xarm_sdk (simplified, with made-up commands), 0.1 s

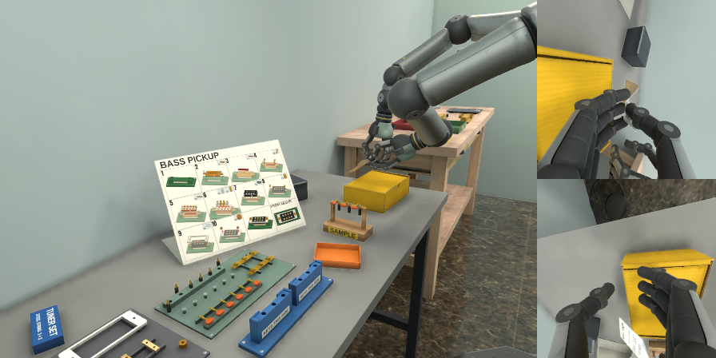R 620 -171 127, 14 6 -99, -99 10 -14, 33, tips 0 -27 145, 23 24 147, 0 24 147, -23 25 146. L 569 -25 158, 86 8 -51, 51 -4 86, 0, tips 0 7 144, 23 -4 145, 0 -8 147, -23 -2 145. Base. Camera 112 1217 516, 57 -76 -31, -81 -59 -4
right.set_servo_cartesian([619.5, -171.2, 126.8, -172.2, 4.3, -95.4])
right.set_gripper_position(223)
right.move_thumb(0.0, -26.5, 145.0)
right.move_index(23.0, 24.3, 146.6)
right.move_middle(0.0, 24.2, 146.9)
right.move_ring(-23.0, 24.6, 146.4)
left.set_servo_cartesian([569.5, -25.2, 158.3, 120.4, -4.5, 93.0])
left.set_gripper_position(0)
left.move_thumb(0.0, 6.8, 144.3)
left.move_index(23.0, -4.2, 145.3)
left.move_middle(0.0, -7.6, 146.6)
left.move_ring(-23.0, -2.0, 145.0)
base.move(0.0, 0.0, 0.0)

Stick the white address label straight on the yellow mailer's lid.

right.set_servo_cartesian([619.3, -172.9, 127.8, -172.4, 0.9, -93.7])
right.set_gripper_position(162)
right.move_thumb(0.0, -21.6, 145.0)
right.move_index(23.0, 19.3, 146.6)
right.move_middle(0.0, 18.8, 146.9)
right.move_ring(-23.0, 19.6, 146.4)
left.set_servo_cartesian([541.7, -54.7, 158.8, 122.4, -5.9, 95.4])
left.move_thumb(0.0, 1.9, 141.9)
left.move_index(23.0, -4.0, 144.9)
left.move_middle(0.0, -1.8, 144.1)
left.move_ring(-23.0, -1.7, 144.8)
